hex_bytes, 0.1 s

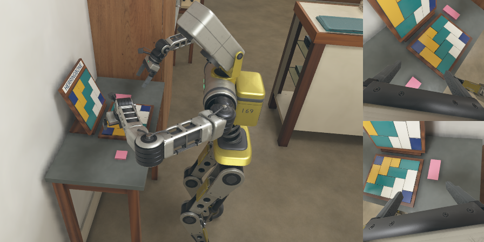R -160 878 1400, -52 84 -18, -33 0 94, 110. L -220 878 1034, -23 84 49, 91 0 41, 110. Base. Camera 1017, 4 63 77, 100 -6 0

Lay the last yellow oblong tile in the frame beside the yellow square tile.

done
